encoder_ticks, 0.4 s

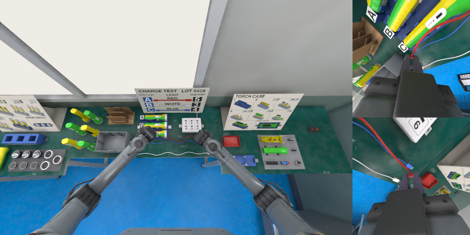R joints 9 21 -46 84 -5 -83 -7, 406 -205 891, 15 -34 -93, 80 -51 32, 15. L joints 8 20 -42 83 0 -83 -14, 422 217 897, 14 34 -93, -79 -53 -31, 11. Torso joints 680. Base. Head 0 69. Camera 216 0 1787, 36 0 -93, 0 -100 0
2147,2291,1528,3002,1992,1107,1973,15,2144,2275,1570,2990,2048,1104,1889,11,680,0,0,2048,2050,2831

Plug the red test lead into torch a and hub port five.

2114,2289,1562,3043,2057,1199,2042,0,2119,2253,1625,3018,2096,1191,1947,0,680,0,0,2048,2051,2831
